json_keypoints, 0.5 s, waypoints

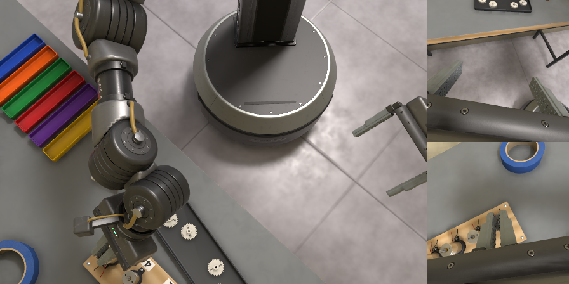R 742 -411 96, 32 -56 -76, -87 -50 0, 9. L 597 79 128, 30 -69 -66, -93 -35 -5, 110. Camera 800 -214 871, -32 0 -95, 3 100 -1
{"right": {"points": [703.5, -343.7, 187.7, 754.5, -403.6, 95.9, 729.8, -417.8, 95.9]}, "left": {"points": [561.3, 161.9, 207.9, 536.0, 56.4, 125.1, 657.5, 102.2, 131.8]}}

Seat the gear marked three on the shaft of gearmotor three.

{"right": {"points": [704.0, -343.7, 180.9, 751.2, -405.6, 89.0, 733.9, -415.6, 89.0]}, "left": {"points": [561.1, 161.9, 208.0, 535.8, 56.5, 125.2, 657.3, 102.3, 131.8]}}
